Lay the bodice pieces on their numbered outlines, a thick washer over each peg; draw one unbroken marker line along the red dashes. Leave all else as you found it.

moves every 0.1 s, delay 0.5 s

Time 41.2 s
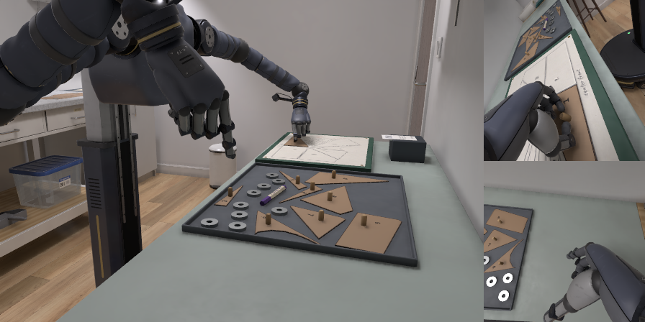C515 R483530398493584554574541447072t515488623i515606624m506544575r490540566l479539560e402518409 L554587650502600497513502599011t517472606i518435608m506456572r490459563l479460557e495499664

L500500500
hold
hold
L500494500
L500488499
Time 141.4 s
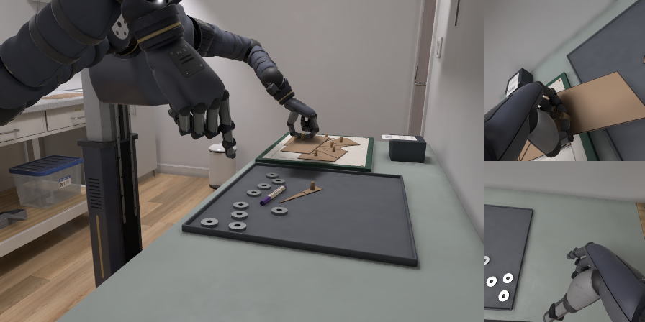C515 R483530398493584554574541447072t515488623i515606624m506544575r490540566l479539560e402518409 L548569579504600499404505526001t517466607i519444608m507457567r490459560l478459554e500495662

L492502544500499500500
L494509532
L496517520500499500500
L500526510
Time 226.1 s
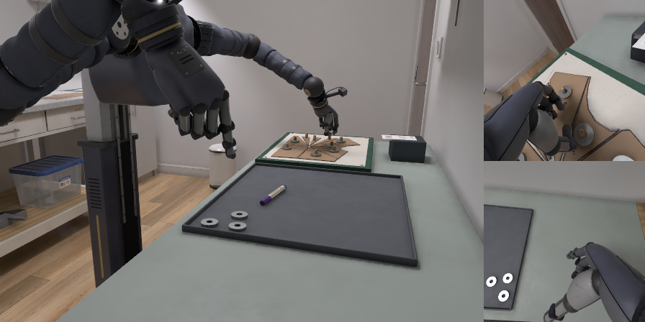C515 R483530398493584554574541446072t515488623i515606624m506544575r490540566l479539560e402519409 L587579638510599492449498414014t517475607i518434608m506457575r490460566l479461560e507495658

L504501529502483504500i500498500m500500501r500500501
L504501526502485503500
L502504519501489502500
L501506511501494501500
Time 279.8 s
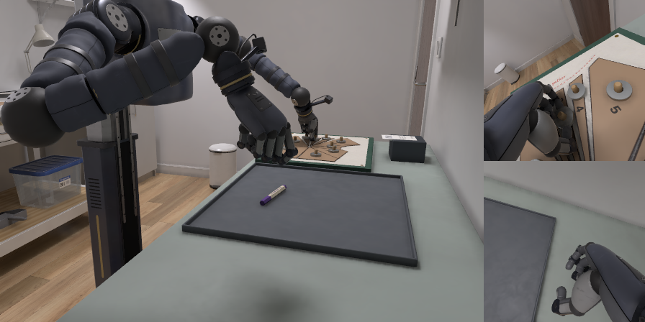C515 R509551432494595530581522445019t517523606i517569607m506544574r490540566l479539559e420529412 L575589658517598495468500405021t517478607i517429608m507456567r490458559l478459554e497497663

R502521547493498498500t500500501m500500501 Lm500501504l501501502
R501521548493497498500m500500501r500500501l500500501 Lt500499500m500501505l501501503
R498521550492497498500 Lr500500502
R496521550492497498500 Lm500500502l500500502
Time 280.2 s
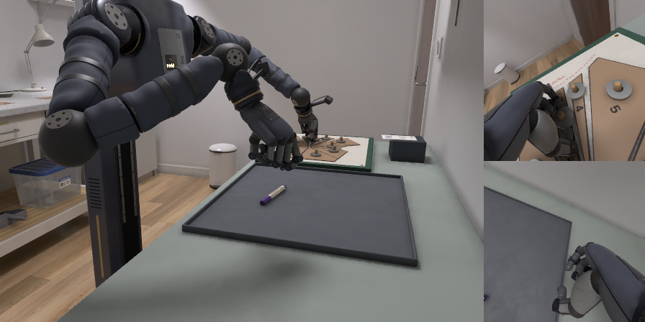C515 R514560451496598519584514447014t517525606i518565607m506543574r490541566l479539559e429539418 L575589658517598495468500405025t517481607i517427608m507456568r490458560l478460555e497497663

R494522544494498499500 Lr500500502
R494523534496498499500 Lm500500501l500500501
R496525520497499499500 Lr500501501l500500501
R498525508e495505504 L499498500r500501501
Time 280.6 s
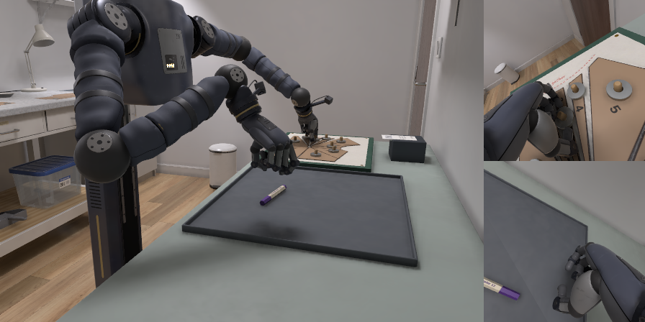C515 R515569472498600508586505449016t517525606i517569608m506543574r490540566l479539560e439549430 L575589658517598495468500405024t517481607i516426608m507457573r490458563l479461558e497497663

R500519502 L499493500
R500512500 L500486499r500501501
R499506500 L500475499
L500464500
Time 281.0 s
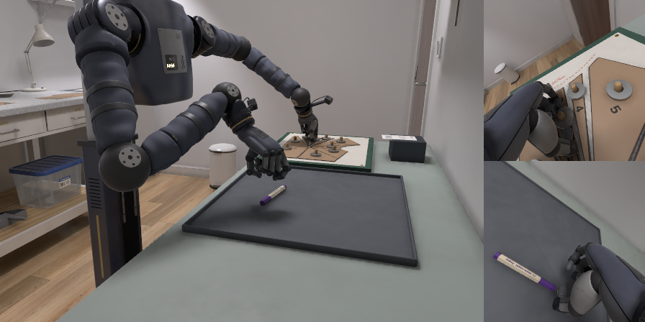C515 R513579487500600500587500451016t517525607i517569608m506543574r490540566l479539560e442556440 L575589658517598495468500405024t517480607i516426608m507457574r490459565l479461559e497497663

R500500499 L500459500
L500461500
L500471500
L500482500
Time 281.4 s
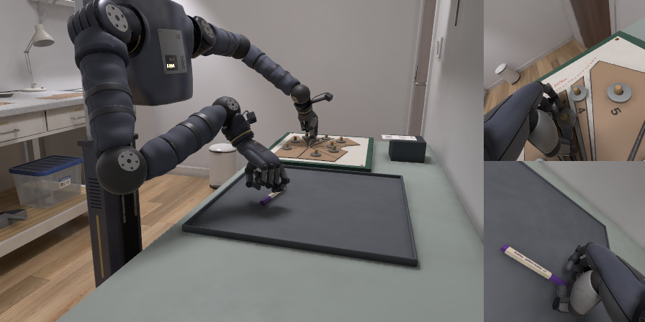C515 R513586488500600500587500451016t517525607i517569608m506543574r490540566l479539560e440557440 L575583658517598495468500405024t517480607i516426608m507457574r490460566l479461559e495494664

L500492500
hold
hold
L500499500t504498501i500496501m499500501
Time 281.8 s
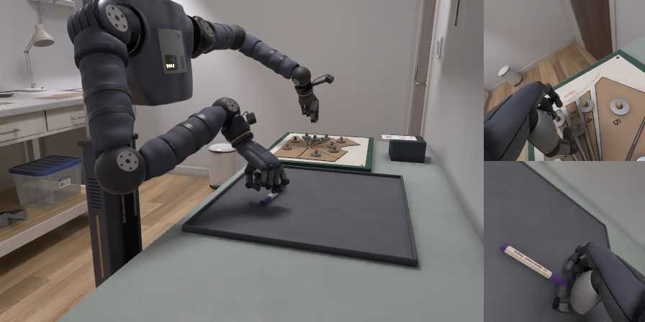C515 R513586487500600500587500451016t517525607i517569608m506543574r490540566l479539560e440557440 L575567658517598495468501405024t517480607i516426608m507457574r490460566l479461559e491486666

Lt525485503i500482507m499501515r500500505l500500501
Lt544465497i501455504m497472545r498491535l500500514
Lt545447483i505446494m498419544r493448553l493477540
Lt523440469i508457485m499399513r492404529l483434536
Lt497449468i508480489m501426485r495413499l480421509
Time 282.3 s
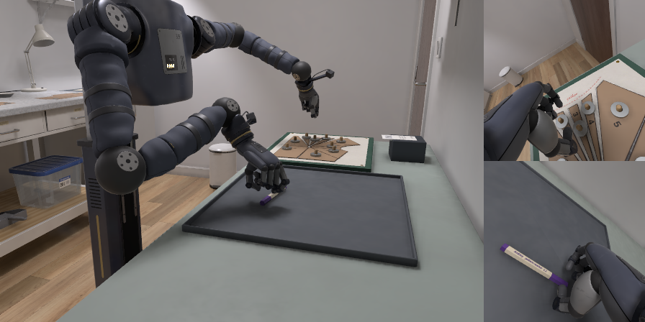C515 R513586487500600500587500451016t517525607i517569608m506543574r490540566l479539560e440557440 L575565658517598495468500405024t518480607i516425608m506457574r490460566l479461559e491485666

L500500500t486469480i506491493r499453482l485443485
Lt489487492i503499499m500493494l495482489
Lt495498500i500516509m500508505r501501500l498495495
Lt502503503i498540512m500532513r502519509l502507505
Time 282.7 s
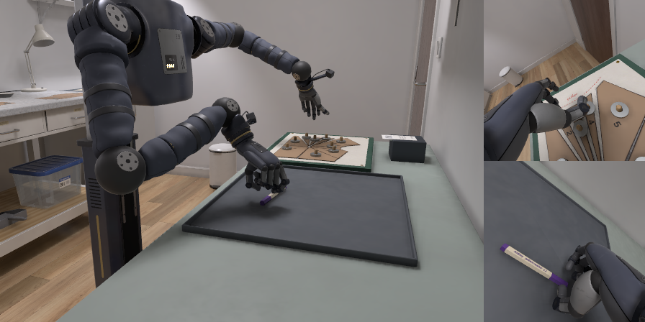C515 R513586487500600500587500451016t517525607i517569608m506543574r490540566l479539560e440557440 L575565658517598495468500405037t571427594i521368607m503383625r484408622l472436602e491484666

Lt502504505i497549503m500549507r503542509l506526510
Lt506506504i498538494m500547496r503548499l509542505
Lm500528493r502537492l508537496
Li500507497l504522493
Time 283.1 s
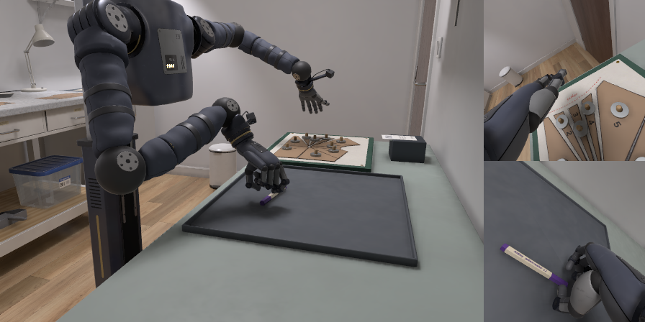C515 R513586487500600500587500451016t517525607i517569608m506543574r490540566l479539560e440557440 L575565658517598495468500405022t558397574i526365605m504355609r483363605l458382590e491485666

Lm500504498
Ll501503498
R500502500 L500499496500501499500i499513492m500516491r501514492l502511492
R500505500 L500499490502503498500
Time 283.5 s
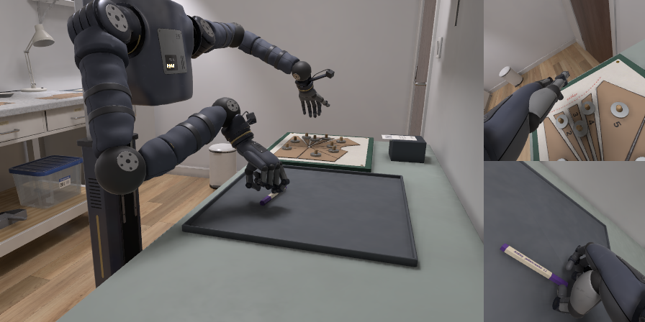C515 R513586487500600500587500451016t517525607i517569608m506543574r490540566l479539560e440557440 L575565658517598495468500405000t563403579i523417606m504411613r487416608l467423596e491485666

R500510500 L500498480504506496500i499512492m501514492r500513492l501510493
R500515499 L500496467507509493500i500510491m501511490r500510490l501508492
R500516499 L500495459509512491500i500502498m500502498r500502498l500502499
R500512499500499500500 L500495455509513491500i500502498m500502498r500502498l500501499
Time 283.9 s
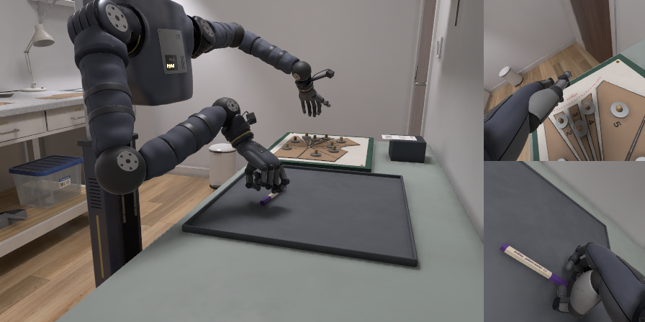C515 R513586487500600500587500451016t517525607i517569608m506543574r490540566l479539560e440557440 L575565657517598495468500405000t564404579i523423603m504420609r487426604l469434589e491484666

R500507500t501505500i501495500 L501496455509513490500t499499500i500502498m500502498r500502498l500501499
R500503500 L501496454509513490500t497498500i500502498m500502498r500502498l500501498
L500496454509513490500t495498500i500502498m500502498r500502498l500501498
Ri500496501 L501496455509513490500t497499500i500502498m500502497r500502498l500501498e515526490
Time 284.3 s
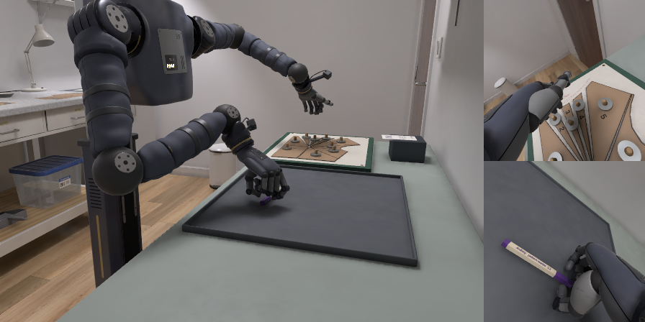C515 R513591487500600500587500451016t517525607i517569608m506543574r490540566l479539560e438558440 L575563645526596501456513411000t564404579i522437592m505436598r488441593l470446580e492487666

R500501500i500496501 L501496455510513490500t498499500e516526489
Rt500502500i500495500 L501496455510513490500t497499499
Rt500503500i500495500 L500496455509513490500t504502500i500501499m500502499r500501498l500502498
Rt500504500 L500496455509513490500m500501499
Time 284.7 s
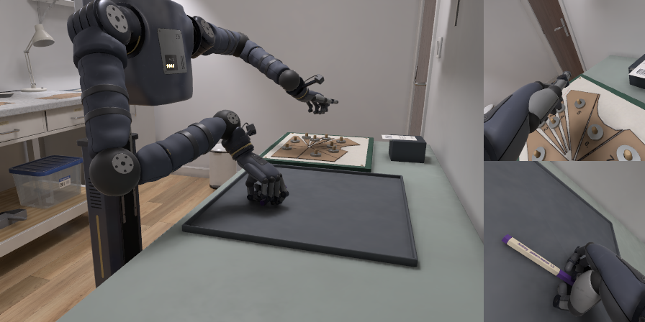C515 R513593487500600500588500452009t518529606i518564607m506543574r490540566l479539560e437558440 L576561625541591508443532424000t562403579i522439591m505437597r488442591l470446579e497497663

Rt500501500i500500501 L500496455510513490500
Rt500502498i500497498m500500499r500500499l500500499 L501497456510513490500
R499498500t500505497i501494497m500500497r500500497l501500497 L502496456509513490500e513522480
R499493500t501508496i502492496m500500497 L501496456509513490500e513519480
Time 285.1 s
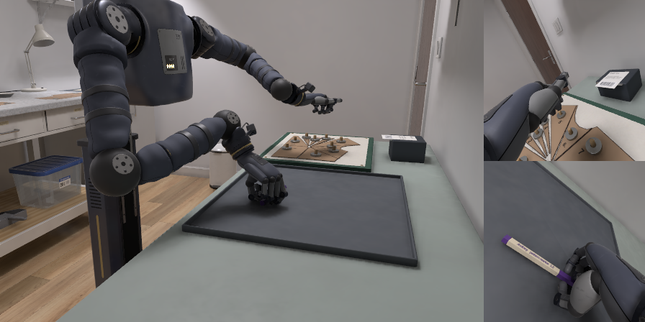C515 R514593487500600500588500452005t518532607i518560607m506543574r490540566l479539560e437558440 L576558605557582511437551442000t559402579i522441589m505439594r488444589l470448577e504509657

R502481501m500500497r500500497l501501497 L501496456509513490500e512517480
R504470503500499500500t501509496i501492497m500500497r500500497l501500497 L500496456509513490500e511516480
R510466509501496500500m500500497l500500498 L501496457509513490500e511514480
R521468518502492501500m500500497r500500497l500500498 L501497459509513491500e510512481
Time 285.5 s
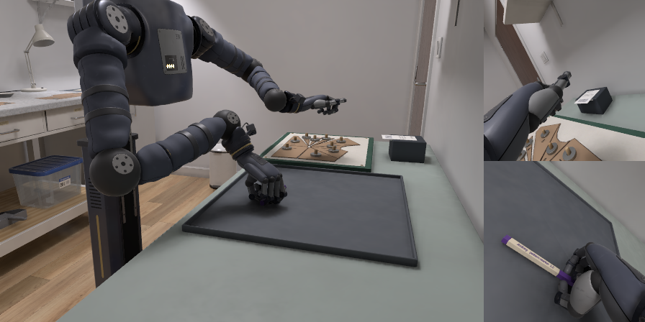C515 R513593487500600500588500452003t518533606i518559607m506543573r490540565l479539559e437558440 L577556586570571509436568464000t564404579i522441589m505440593r488444588l470449576e510520649

R530473527503489501500t501509496m500500497l500500498 L501497466507511492500e508508485
R537480532503487501500m500500497r499500497l500501498 L501498477505508495500
R539484535503485501500 L501499487503504497500
R539484535504484501500m500501498r500501498l500501498e538486520
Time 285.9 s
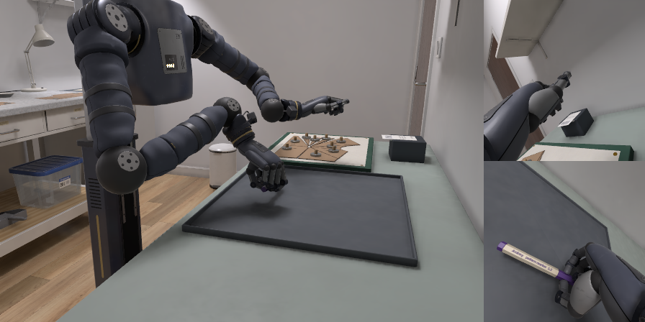C515 R515582489500600501589500454001t517534606i519557607m506543569r491540561l479539555e443557441 L577554566581558504443581486000t564404579i522441589m505440593r488444588l470449576e515528639

R540485535504485501500e537484520
R540485535504485501500
R540485535504485501500m500501499r499501499l500501499
R540485535504485500500
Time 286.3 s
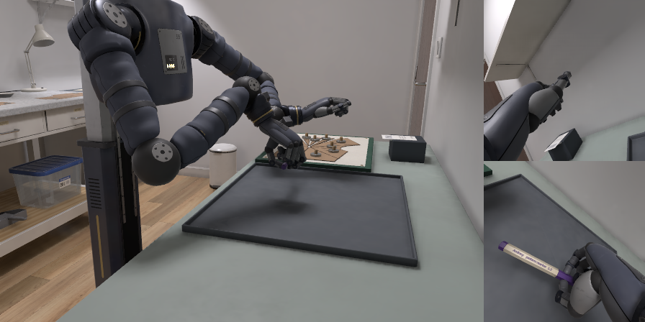C515 R531572502498600504596504472001t517534606i519557607m506543565r490540558l479540553e460553449 L578552555586551499449586500000t564404579i522441589m505440593r488444588l470449576e518530634

R540486534504485500500e530476524
R538486533504486501500r500502499e532466518
R532488527504488500500e528464510
R522492518503492499500e519471505
